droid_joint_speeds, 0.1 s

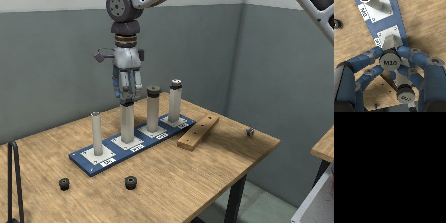R joints -19 40 78 0 62 39, 917 217 938, -1 0 -100, 94 -34 0, 25, tips 19 -20 146, 18 21 145, -18 21 145, -18 -21 146. Torso joints 357. Base. Camera 318 695 1261, 60 -67 -44, -72 -69 6

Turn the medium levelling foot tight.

[-0.02, -0.02, 0.03, -0.05, -0.04, -2.22, 0.80, 0.000, 0.000, 0.000, 0.000, 0.000, 0.000, 0.000, 0.000, 0.000, 0.000, 0.000, 0.000, 0.000, 0.000, 0.000, 0.00]
